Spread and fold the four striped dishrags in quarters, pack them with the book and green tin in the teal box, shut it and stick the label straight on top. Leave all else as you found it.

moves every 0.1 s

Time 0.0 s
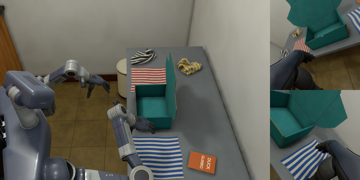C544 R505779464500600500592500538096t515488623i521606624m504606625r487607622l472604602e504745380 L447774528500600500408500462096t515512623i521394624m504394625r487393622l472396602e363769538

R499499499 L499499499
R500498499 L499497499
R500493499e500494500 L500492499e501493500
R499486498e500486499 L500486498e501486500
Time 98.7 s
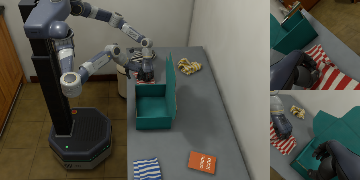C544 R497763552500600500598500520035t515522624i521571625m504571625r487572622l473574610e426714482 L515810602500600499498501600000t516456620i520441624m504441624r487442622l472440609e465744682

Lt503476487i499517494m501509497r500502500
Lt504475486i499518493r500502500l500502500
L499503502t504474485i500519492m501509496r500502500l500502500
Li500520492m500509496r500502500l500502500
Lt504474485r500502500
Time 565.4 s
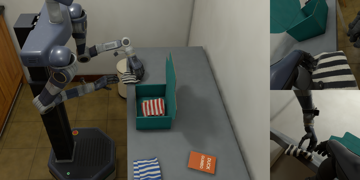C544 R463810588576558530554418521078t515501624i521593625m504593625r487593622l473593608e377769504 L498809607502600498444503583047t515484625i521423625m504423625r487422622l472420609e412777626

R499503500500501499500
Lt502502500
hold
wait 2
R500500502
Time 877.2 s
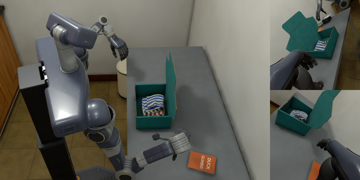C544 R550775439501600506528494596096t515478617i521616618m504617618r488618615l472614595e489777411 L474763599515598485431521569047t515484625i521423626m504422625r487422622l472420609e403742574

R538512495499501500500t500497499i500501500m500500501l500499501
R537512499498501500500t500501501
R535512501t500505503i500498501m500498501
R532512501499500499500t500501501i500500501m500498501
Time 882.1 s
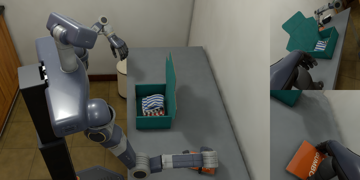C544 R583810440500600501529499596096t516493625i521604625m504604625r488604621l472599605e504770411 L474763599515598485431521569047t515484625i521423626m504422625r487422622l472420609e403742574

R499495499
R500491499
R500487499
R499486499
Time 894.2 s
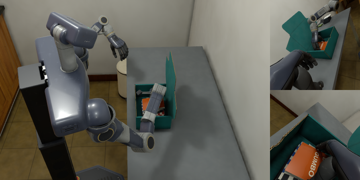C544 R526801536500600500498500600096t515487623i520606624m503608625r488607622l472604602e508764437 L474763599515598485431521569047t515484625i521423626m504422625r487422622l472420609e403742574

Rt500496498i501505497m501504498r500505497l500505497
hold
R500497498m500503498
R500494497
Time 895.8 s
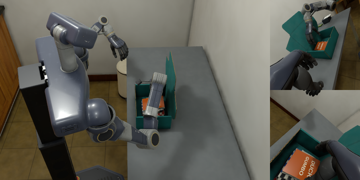C544 R525780534500600500498500600096t515495624i521606623m504608624r488610621l472607600e513759438 L474763599515598485431521569047t515484625i521423626m504422625r487422622l472420609e403743574

R498497494t500486497i500505499m500502500
R498494490t500495499m500501500r500498500l500499501
R497492486t500505501i500498500m500499500
R497490482500501500500t500502501i500497501m500497501r500497501l500498502
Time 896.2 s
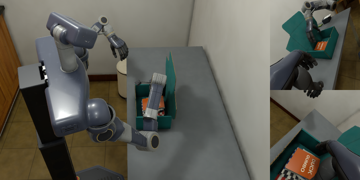C544 R524777529500600500498500600096t515489623i521606623m504608624r488608621l472606601e513760436 L474763599515598485431521569047t515484625i521423626m504422625r487422622l472420609e403743574

R496489478t500506502i500496502m500498501
R496488475500501500500t500500501m500496501r500497501l500497502
R497489471500501500500
R498491467500502500500t499500500m500497500r500498500
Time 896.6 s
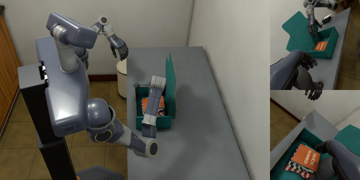C544 R522772518500600501500499600096t515490624i521604625m504604625r488605622l472603603e511763430 L474763599515598485431521569047t515484625i521423626m504422625r487422622l472420609e403743574

R499494463t500501500i500499500
R500497460499502501500i500498500m500498500r500498500l500499501
R501498457499502501500t500501500
R501498455500502500500t500503501i500498501r500498500l500499501
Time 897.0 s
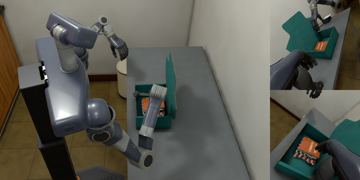C544 R523771500500600501504499600095t515492624i521601625m504602625r488603622l472602604e506769420 L474763599515598485431521569047t515484625i521423626m504422625r487422622l472420609e403743574

R501498455500502500500t500501500i500499500m500499500
R501499455499502500500t500502500i500498500r499498500
R501499454499502500500m500498500l500499500
R501499454499502500500t500502500r500498500
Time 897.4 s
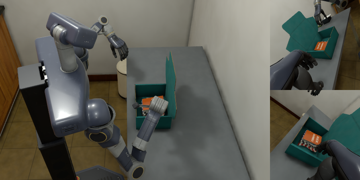C544 R523770480500600501507499600091t515494624i521599625m504601625r487600622l473598605e496775411 L474763599515598485431521569047t515484625i521423626m504422625r487422622l472420609e403742574

R503500455499502500500t500501500m500498500e481506485
R505501455499502500500t500502500i500499500r500498500l499501500e482505487
R509501454499502500500t500501500i500498500m500498500e484504490
R513501454500503499500t500501500i500499500m500499500r500498500l499501500e488503492
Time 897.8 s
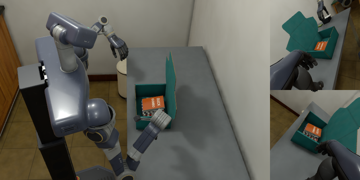C544 R526771460501600500511499599087t515496624i521598625m504599625r487598622l472598606e487777406 L474763599515598485431521569047t515484625i521423626m504422625r487422622l472420609e403742574

R515502456500503499500t500506501i500497501m500498501
R517503459499502499500t500501500i500499500m500499500r500498500l500499501
R519503463499502498500t500505500i500497500m500498500
R521502467499502498500t500499500m500498500r500498500l500499500
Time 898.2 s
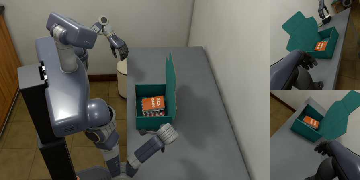C544 R534772443503600500515499599081t515500625i521595626m504597625r487596622l472597606e484778403 L474763599515598485431521569047t515484625i521423626m504422625r487422622l472420609e403742574

R525502471499502498500t500504500m500498500r500499500
R530503474499502498500t499500500i500501500m500499500r500499500e513493485
R535504476499502498500t500505500i500498500m500499500r500499500e516491483
R539504478500501498500t500499500i500501500r500498500l500499501
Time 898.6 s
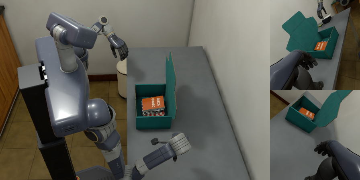C544 R548773432506600499518500598077t515503625i521594626m504595625r488595621l472596606e490775397 L474763599515598485431521569047t515484625i521423626m504422625r487422622l472420609e403742574

R541505480500501497500t500504500i500498500m500498500
R542505481499502497500t500499500i501500500m500499500l500498501
R542506482t500505500i500497500m500499500r500499500
R542506482500501498500t500498500i500499500m500499500
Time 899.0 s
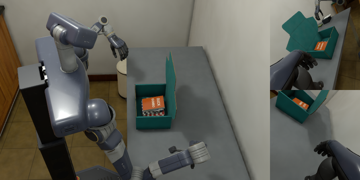C544 R568776424508600498519500598074t515505625i521593626m504594625r488594621l472594607e499769392 L474763599515598485431521569047t515484625i521423626m504422625r487422622l472420609e403742574

R540507482500501497500
R538507483500501497500m500499500
R537508484499501498500
R536509485499501498500
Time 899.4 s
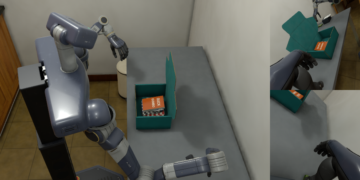C544 R585780416511599497521500598076t515502625i521593626m504593625r488593621l472594607e508762389 L474763599515598485431521569047t515484625i521423626m504422625r487422622l472420609e403742574

R534510487
R531510489500501498500
R527509490
R523508492
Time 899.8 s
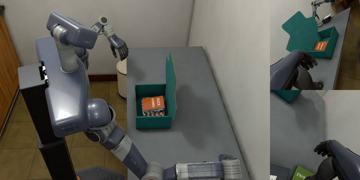C544 R599784411512599497522500598076t515502625i521593626m504593625r488593621l472594607e517754389 L474763599515598485431521569047t515484625i521423626m504422625r487422622l472420609e403742574

R519506493
R516505495
R512504495
R508503497500500499500
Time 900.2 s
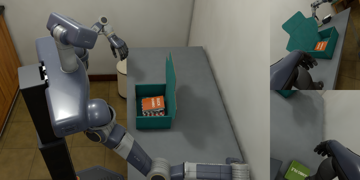C544 R606787409512599497522500598076t515502625i521593626m504593625r488593621l472594607e522748389 L474763599515598485431521569047t515484625i521423626m504422625r487422622l472420609e403742574

R504501498
hold
hold
hold
R498504495500499499500t500498500i500501500r500501500l500501500
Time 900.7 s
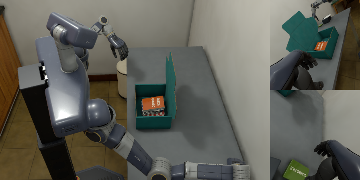C544 R606787409513599497522500598076t515502625i521593626m504593625r488593621l472594607e523747390 L474763599515598485431521569047t515484625i521423626m504422625r487422622l472420609e403742574

R498508491500498499500t500497500i500503500m500502500r500502500l500502499
R498512489499497500500l500502499
R498515488499496500500t500497500i500503500m500504500r500503500l500503499
R497517490500497500500
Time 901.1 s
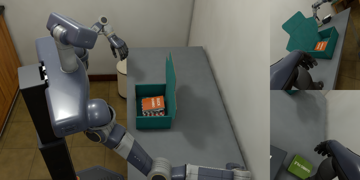C544 R606792405514599497517501599082t515498625i521596626m504595625r488596622l472595607e523746389 L474763599515598485431521569047t515484625i521423626m504422625r487422622l472420609e403742574

R497518494500498500500r500502500
R497519497
R498519499
R498516500
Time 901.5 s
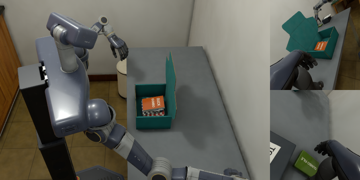C544 R605801403513599497515501599085t515497625i521597626m504597625r487597622l472597606e523747390 L474763599515598485431521569047t515484625i521423626m504422625r487422622l472420609e403742574

R498511500
R498506499
hold
hold
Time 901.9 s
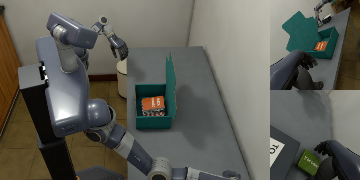C544 R605804403514599497515501599085t515497625i521597626m504597625r487597622l472597606e523747390 L474763599515598485431521569047t515484625i521423626m504422625r487422622l472420609e403742574

hold
hold
R499499500
R499498501
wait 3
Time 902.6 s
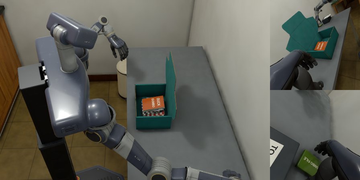C544 R605804403514599497515501599085t515497625i521597626m504597625r487597622l472597606e523747390 L474763599515598485431521569047t515484625i521423626m504422625r487422622l472420609e403742574

R499501499t500502500i500499500m500499500
R500503499t500507501i500497501m500498500
R500505500t500501500i500499500m500499500r500499500
R500505500501500500500t500498499
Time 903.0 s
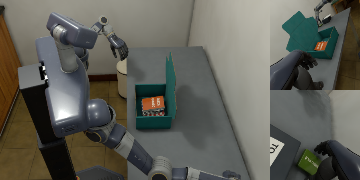C544 R605806403513599497515500599080t515500625i521595626m504596625r487597622l472597606e523747390 L474763599515598485431521569047t515484625i521423626m504422625r487422622l472420609e403742574

R500505499t500501500i500500499m500499500
R500504499t500498500i500501500m499500500
R499505500t500499500i500501500m500499500l500499500
R499505500500500501500i500500499m501500500
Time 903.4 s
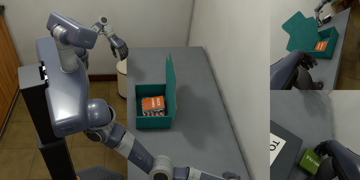C544 R605808403513599498515500599082t515498625i521596626m504595625r488597622l472596606e525746391 L474763599515598485431521569047t515484625i521423626m504422625r487422622l472420609e403742574

R500505499i500499500m501500500
hold
Rm499500500
hold
R498500500
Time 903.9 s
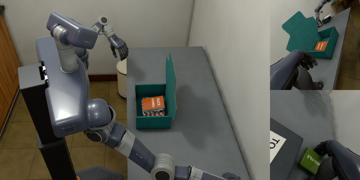C544 R606809403512599498515500599082t515498625i521595626m504595625r488597622l472596606e526744392 L474763599515598485431521569047t515484625i521423626m504422625r487422622l472420609e403742574

hold
hold
hold
Rt500505500i500495500m500494500r500494500l500485503
Rt500511500i500489500m500488500r500488500l500479503
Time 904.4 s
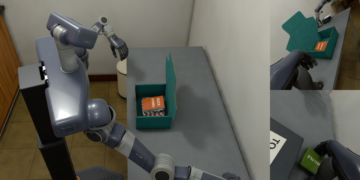C544 R606810403512599498515500599079t515499625i521594626m504594625r488595622l472593607e526744392 L474763599515598485431521569047t515484625i521423626m504422625r487422622l472420609e403742574

Rt500511500i500489500m500488500r500488500
Rt500510500i500489500m500488500r500488500l501493500
Rt500510500i500489500m500488500r500488500
Rt500499500i500497500m501500500r500495500l500504500
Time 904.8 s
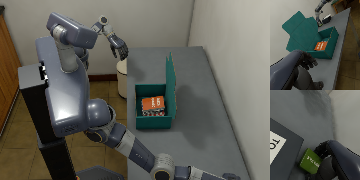C544 R606810403512599498515500599056t515509625i521581626m504580626r487580622l473576609e526744392 L474763599515598485431521569047t515484625i521423626m504422625r487422622l472420609e403742574

Rt500507499m500501499r500499500
Rt500516499i500498500m500500499
Rt500520498i500495499m500496499r500499500
Rt500517498
Rt500518498i500490499m500492499l500497500
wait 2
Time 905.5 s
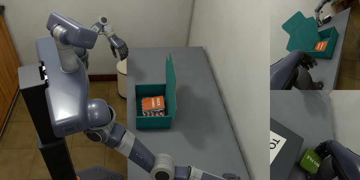C544 R606810403512599498515500599055t515511625i521581625m504581625r487581622l472577609e526744392 L474763599515598485431521569047t515484625i521423626m504422625r487422622l472420609e403742574

Rt499518498
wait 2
R499495500
R499489500
R499482501
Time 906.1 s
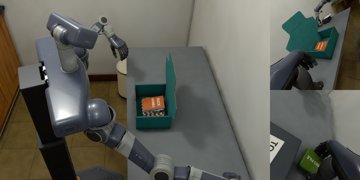C544 R606807403512599498515500599055t515511625i521581625m504581625r487581622l472577609e525745391 L474763599514598485431521569047t515484625i521423626m504422625r487422622l472420609e403742574

R499477502
R498472503501499500500
R496469504e497500493
R493467505500500500500
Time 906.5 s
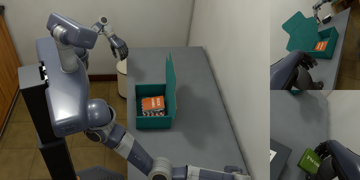C544 R605794405512599499515500599055t515511625i521581625m504581625r487581622l472577609e524746389 L474763599515598485431521569047t515484625i521423626m504422625r487422622l472420609e403742574

R489468506
R487471507
R485474506
R480476506500500501500
